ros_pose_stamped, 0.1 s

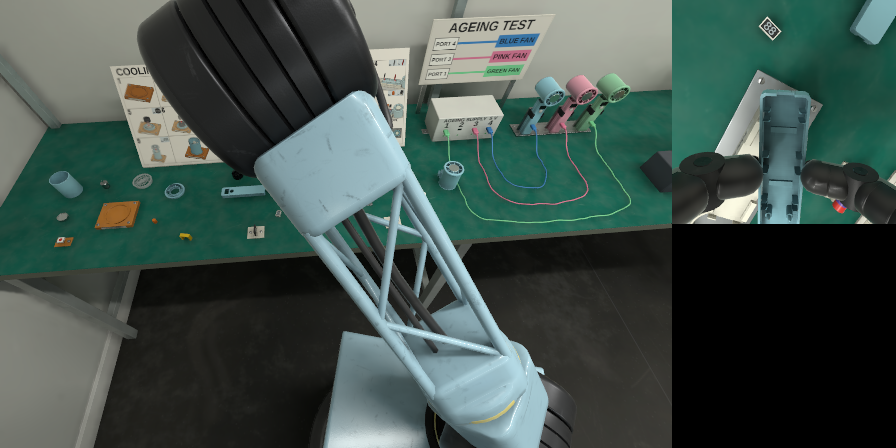R 593 416 108, 14 11 -98, 73 66 18, 24, tips 0 -26 158, 30 100 174, 0 21 160, -30 100 174. Camera 9 216 796, 54 10 -83, 18 -98 0
pose: {position: {x: 0.5930, y: 0.4159, z: 0.1079}, orientation: {x: 0.403, y: 0.911, z: 0.078, w: 0.045}}
gripper: {position: 0.0240}
thumb: {thumb_x: 0.0000, thumb_y: -0.0261, thumb_z: 0.1582}
index: {index_x: 0.0303, index_y: 0.1003, index_z: 0.1739}
middle: {middle_x: 0.0000, middle_y: 0.0212, middle_z: 0.1599}
ring: {ring_x: -0.0303, ring_y: 0.1004, ring_z: 0.1739}

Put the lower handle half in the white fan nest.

pose: {position: {x: 0.6023, y: 0.3953, z: 0.1025}, orientation: {x: 0.480, y: 0.875, z: 0.049, w: 0.029}}
gripper: {position: 0.0091}
thumb: {thumb_x: 0.0000, thumb_y: -0.0233, thumb_z: 0.1561}
index: {index_x: 0.0303, index_y: 0.1002, index_z: 0.1740}
middle: {middle_x: 0.0000, middle_y: 0.0162, middle_z: 0.1578}
ring: {ring_x: -0.0303, ring_y: 0.1003, ring_z: 0.1740}
